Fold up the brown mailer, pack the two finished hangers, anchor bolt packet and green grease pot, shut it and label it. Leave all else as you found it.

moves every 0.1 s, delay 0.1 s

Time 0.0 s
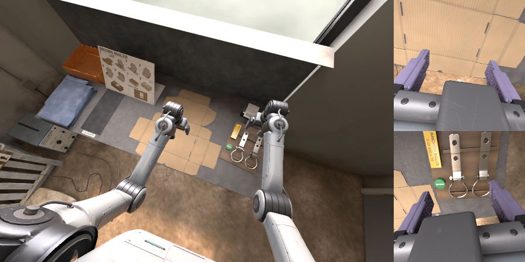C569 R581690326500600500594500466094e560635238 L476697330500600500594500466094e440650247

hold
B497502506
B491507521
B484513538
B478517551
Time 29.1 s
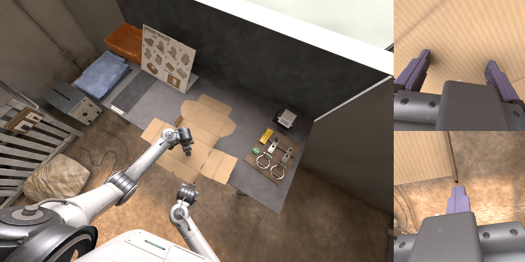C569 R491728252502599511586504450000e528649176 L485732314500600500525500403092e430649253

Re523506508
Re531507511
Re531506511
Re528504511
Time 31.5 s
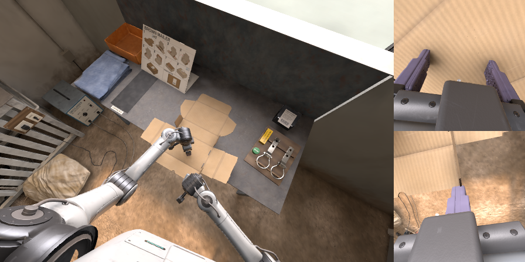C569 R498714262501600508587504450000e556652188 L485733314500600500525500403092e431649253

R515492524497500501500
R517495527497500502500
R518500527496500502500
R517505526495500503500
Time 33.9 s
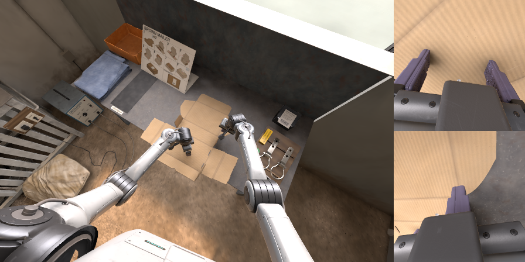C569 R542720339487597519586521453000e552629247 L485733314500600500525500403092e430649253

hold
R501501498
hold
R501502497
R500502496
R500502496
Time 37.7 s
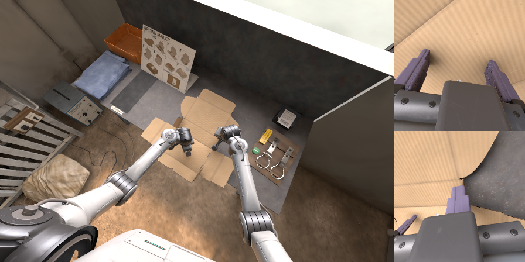C568 R535713324494597525585518450000e549646221 L485733314500600500525500403092e430649253

R485494474501500497500
R484497472501500496500
R484501470501500496500
R483506470502500496500
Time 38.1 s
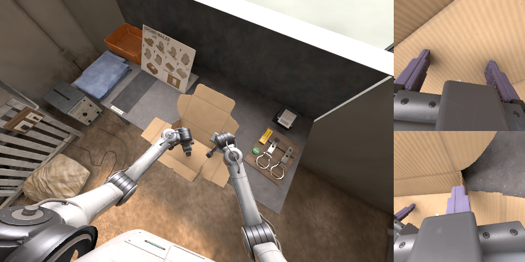C569 R529708315500596529585515450000e552649211 L485733314500600500525500403092e430649253

R484509472502500495500
R487511476501501496500
R490511482501501497500
R495508490
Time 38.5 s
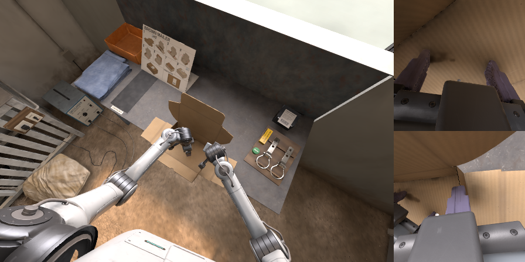C569 R522710304506594533586512450000e559650205 L485733314500600500525500403092e430649253

R499504496
hold
hold
L497486498
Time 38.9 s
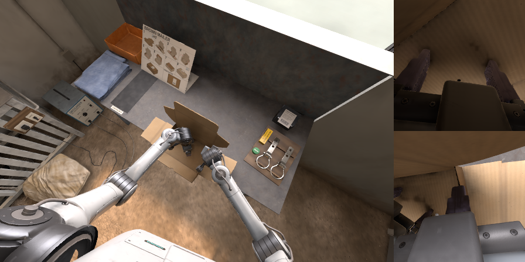C569 R521712301507594533586511450000e561650205 L485733314500600500525500403092e430649253

L492465496500499500474
L484457497501494500500
L477463496501487501460
L474470496500483501460
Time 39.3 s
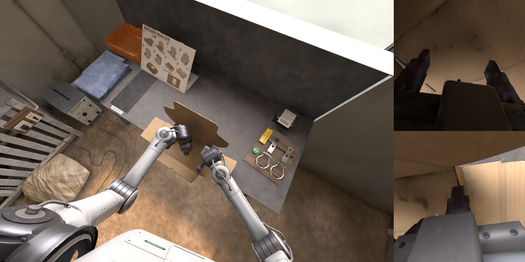C569 R521712301507594533586511450000e561650204 L482720313500600501528500404089e432651245

L474474496500481501460
L474476496501481502460
L473478496501481502460
L470482497501481502469
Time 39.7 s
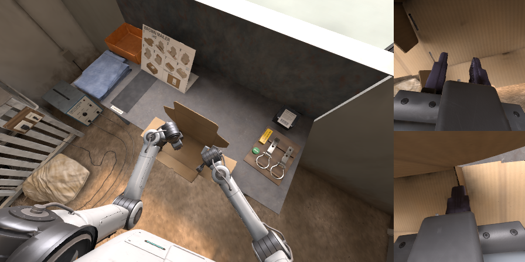C569 R521712301507594533586511450000e561650205 L471708311499600501553502415031e438652232

L467487497501482501500
L461495497501482501500
L458502499501482501500
L463508499501485501500
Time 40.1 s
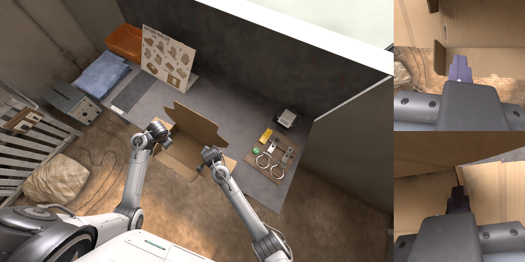C569 R521712301507594533586511450000e561650205 L456702310497600502574504433000e439652225

L474511501501490501500
L489513506500495501500
L503512512
L511510517
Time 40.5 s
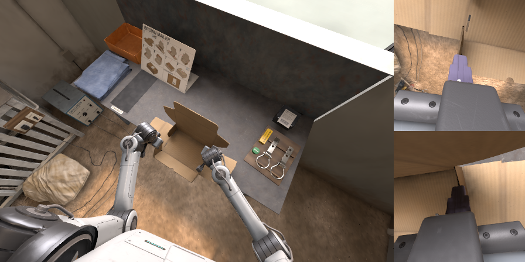C569 R521712301507594533586511450000e561650205 L445707311495600502584505447000e434652224

L513512516
L513514515
L512515514
L512517513
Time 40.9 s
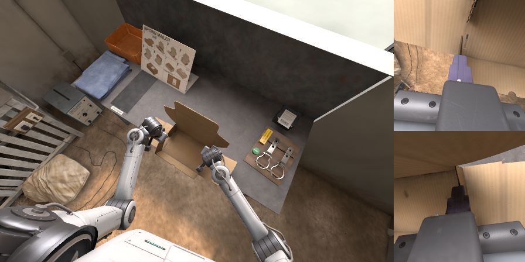C568 R521712302507594533586511450000e561650204 L450709320495600503585506447000e431652233

L511518512
L509517508
L506515504
L504509501
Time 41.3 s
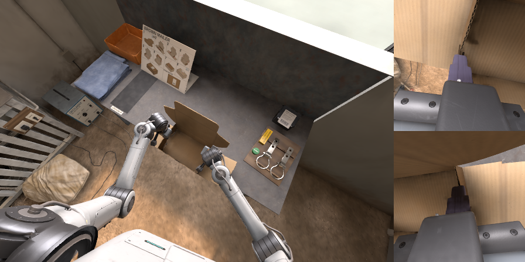C568 R521712302507594533586511450000e561650204 L455715327495600503584506447000e429651242

L503507499500500499500
hold
hold
R505498484499500496500 L502506498
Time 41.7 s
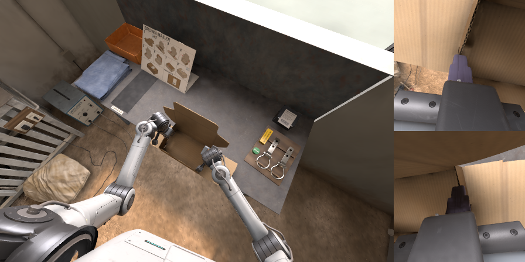C569 R521712302507594533586511450000e561650205 L455715328495600502585506447000e429651244

R508496469498501493500 L501506498
R506505466497502493500
R501517472497502495500
R495526482498501497500
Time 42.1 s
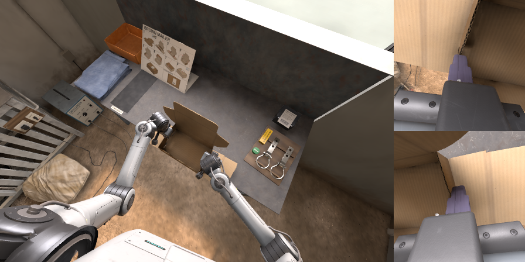C569 R522712291515594531586503448000e568649203 L455715328495600503585506447000e429651244

R492528493
R489518501
R488507505e492499511
R488502507e492499512
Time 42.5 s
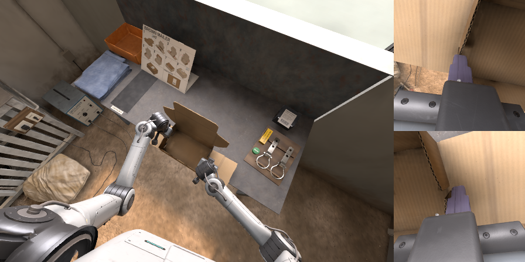C569 R519722287518594529585500448000e566649204 L455715328495600503585506447000e429651244

R489501506
R493500503
R500498500
R510491496
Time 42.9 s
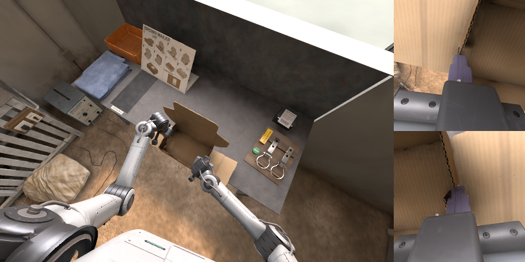C569 R514723290518594529585500448000e563649208 L455715328495600503585506447000e429651244

R520484493500500500513
R532479490
R541477488500500500527
R545478485
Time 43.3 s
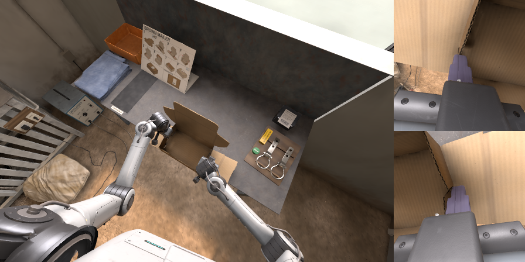C569 R522716287517594529585500448000e570648203 L455715328495600503585506447000e429651244

R546480484500500499528
R547486481
R547493477500500500511
R546499474
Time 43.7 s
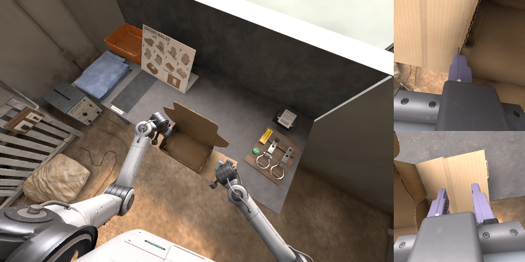C569 R542707280518594529585500448040e579646187 L455715328495600503585506447000e429651244

R544505474500500500505
R533517480
R521530486
R509538495e508498505
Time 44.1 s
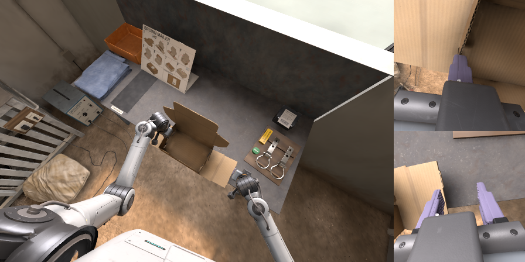C569 R560710270517594529585501448056e579644169 L455715328495600503585506447000e429651244

R501539499e505501513
R499524501
R499508499
hold
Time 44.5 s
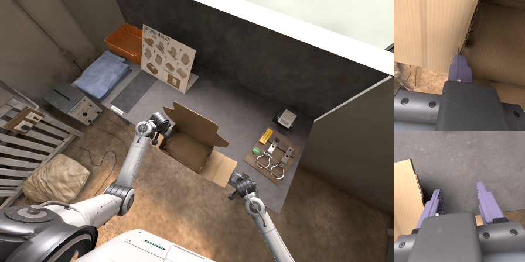C569 R562725269517594529585501448056e581644172 L455715328495600503585506447000e429651244

hold
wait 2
R500499500
R499499500
hold
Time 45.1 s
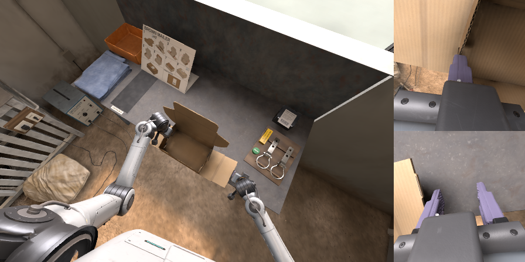C569 R562725269517594529585501448056e581644172 L455715328495600503585506447000e429651244

hold
R501500500
hold
R498497502
R492493506500500499500
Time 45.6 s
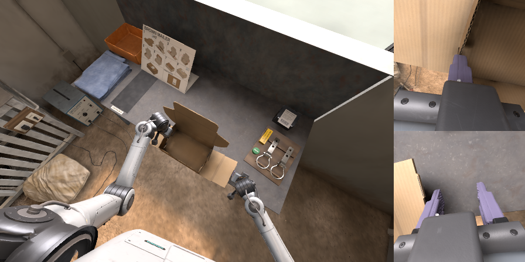C569 R561725269517594529585501448056e580644172 L455715328495600503585506447000e429651244

R487487509
R484479510
R478474512
R474472514
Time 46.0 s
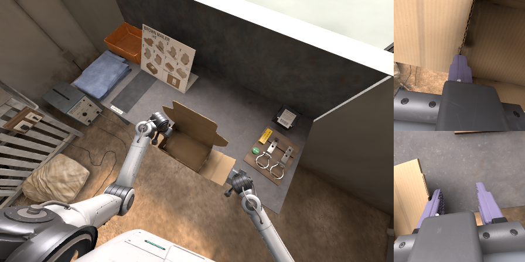C569 R557717273518594529585500448054e580645175 L455715328495600503585506447000e429651244

R470473517
R469475519
R466479520
R463484521
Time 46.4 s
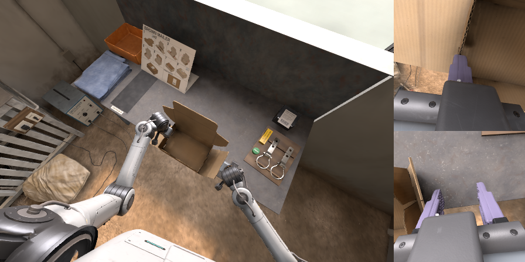C569 R543706281518594530585500448056e579646185 L455715328495600503585506447000e429651244

R463490522
R463497522 L500506496
R465503520 L500505496
R468508518 L500504496
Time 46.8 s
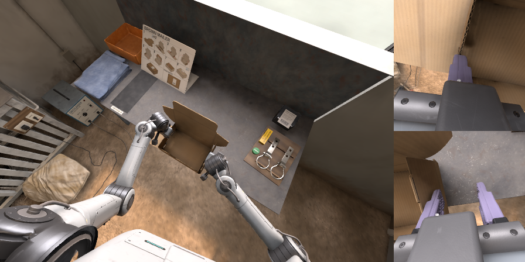C569 R527702291518594529585500448056e573648201 L455715328495600503585506447000e429651244

R474513514500500500497
R480519510 L500504497
R485522507500500501491
R489522505
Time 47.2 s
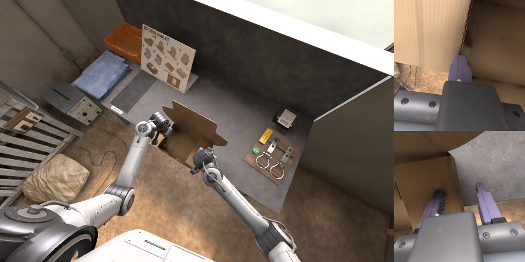C569 R517708298519594529585500447046e564648211 L455715328495600503585505447000e429651244

R494524502499499501497 L500504497
R498526499498499501500
R501526498497500502500
R501527498496500502500
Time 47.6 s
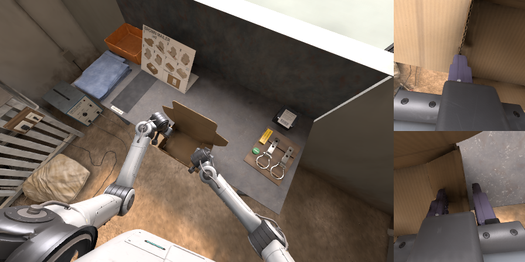C569 R514718299517595528585500448042e558648212 L455715328495600503585505447000e429651244

R500527498495500502500
R501526498495500503500
R502520498496500502503
R502511497
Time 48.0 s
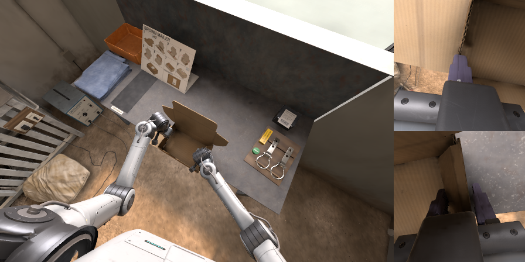C569 R514728299513597522585500448042e551649212 L455715328495600503585505447000e429651244

R503503496499500500476
R506501495499500499500
R508500494499500498460
R508501495499500498460
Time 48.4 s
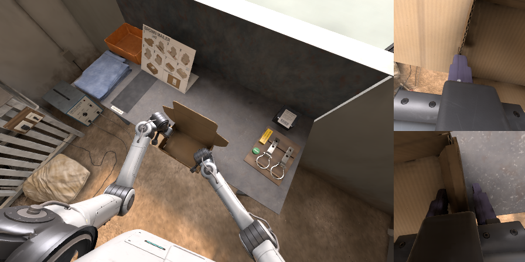C569 R515730298513597520585499448036e551649212 L455715328495600503585505447000e429651244

R507502496498500498490
R504502496497500496490 L501505497
R502502497498500496490 L501506498
R500502499498500496492 L500507498
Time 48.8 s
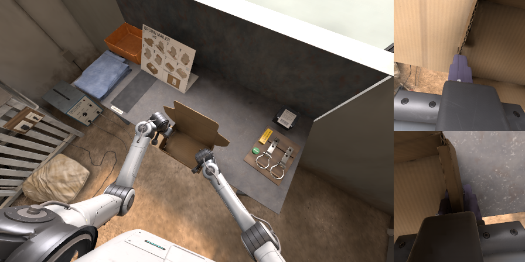C569 R517730297514597519585498448021e552649211 L455715328495600503585506447000e429651244

R501501499498500497479
L501507496
hold
hold
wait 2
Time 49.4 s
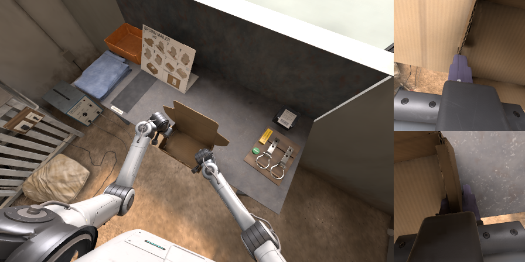C569 R517730297515597519585497448014e552649212 L455715328495600503585506447000e429651244

R501502498495501497500
R501502498492501496500
R501502498492500497500
hold
hold
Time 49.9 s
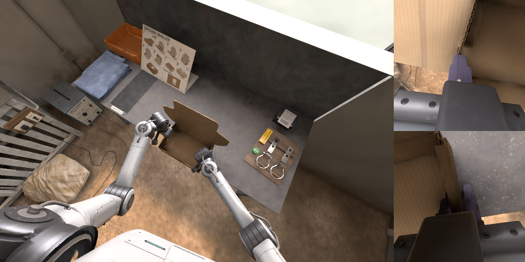C569 R518730297516597516585494448015e551648213 L455715328495600503585506447000e429651244

R499503498500500497500
R499505499505500496500e510498505
R498507499510500494500e515498505
R498508497511500494504
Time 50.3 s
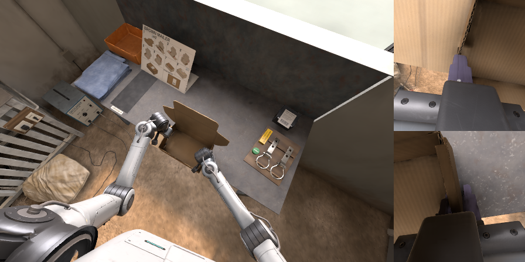C569 R518730298516597519585496448015e552649213 L455715328495600503585506447000e429651244

R498508495506500495500
R498509494
R498510495
R498512495501500496508
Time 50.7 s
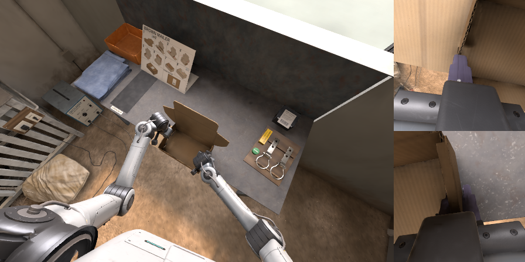C568 R518730298519594528585499448014e556648213 L455715328495600503585506447000e429651243

R498513495
hold
hold
hold
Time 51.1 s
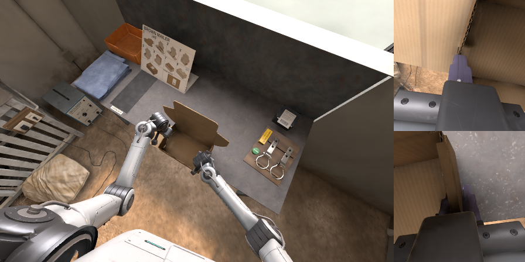C568 R518730298519594527585498448014e556648213 L455715328495600503585506447000e429651243

hold
R498508495502500499490 L495488496501500499510
R498506495502500501500 L486472495504499497520
R498505495 L468477496510499495500
L454493497514500494535
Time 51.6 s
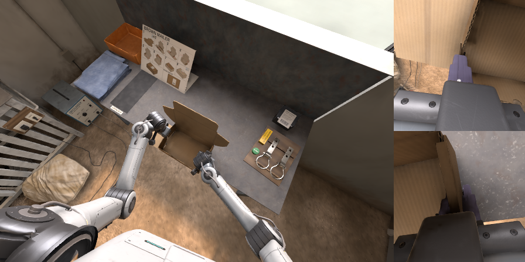C569 R517730298517594528585500448014e556649212 L452709327497600506585505448000e431652239

L447500497516501493500e478498467
L448501498517501492535
L449502498517500492500
L451505498517500493513
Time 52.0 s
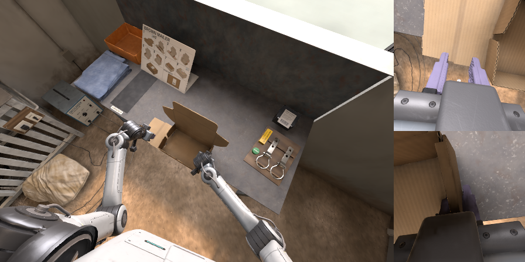C569 R517730298517594528585500448013e556649212 L431707327508595529586508449043e424652225

L457515499517501493500e482494477
L463527500517500493500
L472538501517500494500
L477544502516500495500
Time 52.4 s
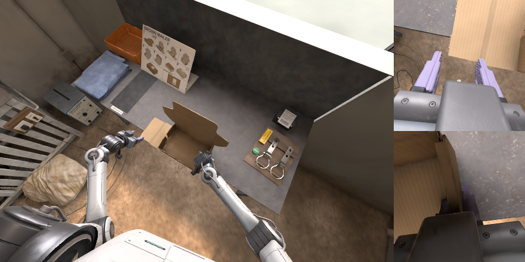C569 R517730298517594528585500448013e556649212 L412714327519583552586511451056e416649216

L481547503516499495500
L484545505514499495500
L493537510509500497500
L502526517
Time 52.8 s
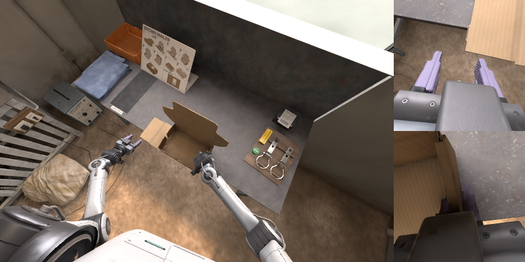C569 R517730298517594528585500448013e556648212 L403733329525567570588515454056e412649221

L506517518
L505508514
L503495507
L502483501
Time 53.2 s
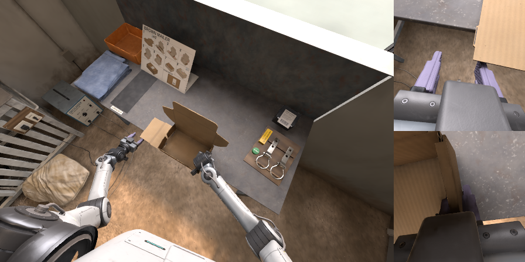C569 R517730298517594528585500448013e556649212 L405741337526564572588516455056e411649233

L502474496498500500500e508502481
L506469495496501499500
L512466492494502498500
L518463488492503497500
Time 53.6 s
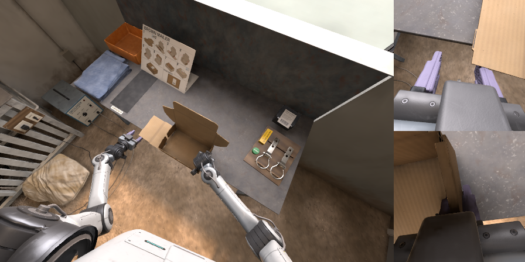C569 R517730298517594528585500447013e556649212 L407730336526567570588514454056e414650225

L525465483489503497500
L529468480488502498500
L533474479489502500500
L534479478490502501500
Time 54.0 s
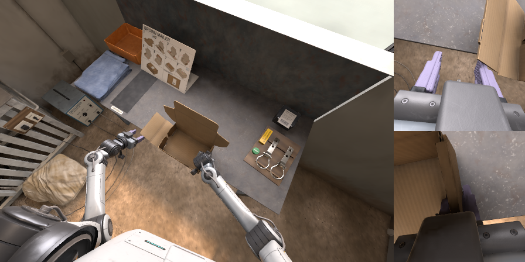C569 R517730297518595527585500447013e556649212 L416714330530575558586504450056e415649217

L534485478492501501500e516500487
L527491482495501501500e516500488
L501504499
L472517517501500499500
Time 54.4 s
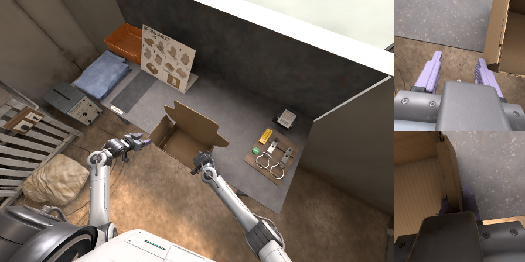C569 R517730297517595527584500447013e556649212 L430707321529582549585500448056e421649211

L460525524503500499500
L462530522502500500500
L463531521
L463528523499499502500
